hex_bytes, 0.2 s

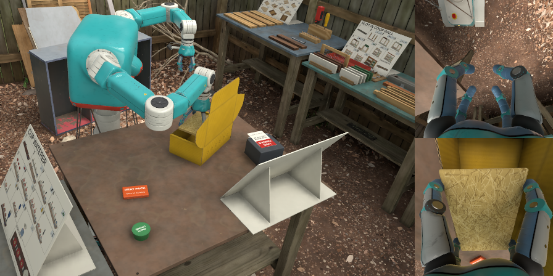R 44 827 1354, -1 100 1, 29 1 -96, 126, tips 0 -81 118, 81 0 118, 0 83 117, -79 0 119. L -37 794 1839, 0 100 -1, -76 1 65, 47, tips 0 30 124, 30 0 123, 0 -30 123, -31 0 123. Base. Camera 1706, 5 55 83, 100 -9 0

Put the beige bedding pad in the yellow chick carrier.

89277F80D7F981286200080080080080D80080080080080080080D8007FE7FF8048008008009FE800800800800800800800800800800800800800800800
